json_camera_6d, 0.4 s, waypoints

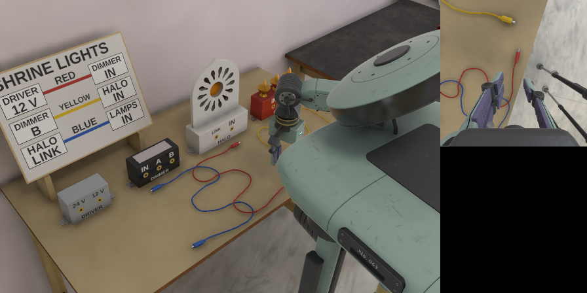R 186 38 1387, 4 74 67, 83 35 -43, 39. Base. Camera 1040, 0 -77 -64
{"arm": {"position": [0.186, 0.038, 1.387], "rotation": [0.558, -0.575, 0.598, 0.829, 0.353, -0.433], "gripper": 0.039}, "base": [0.000, 0.000, 0.000]}

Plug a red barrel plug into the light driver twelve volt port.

{"arm": {"position": [0.208, 0.071, 1.439], "rotation": [0.740, -0.486, 0.466, 0.671, 0.476, -0.569], "gripper": 0.027}, "base": [0.000, 0.000, 0.000]}
